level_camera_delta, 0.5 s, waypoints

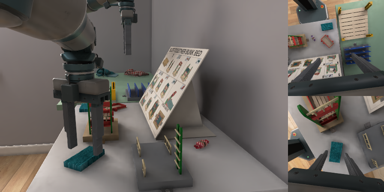R -145 245 503, 0 100 0, 90 0 -44, 67. L -74 40 1014, 0 100 0, -13 0 99, 128. Base. Camera 1085, 0 23 97, 100 0 0

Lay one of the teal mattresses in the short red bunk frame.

R500518501500500500500 L500500500500500500500 B500500500
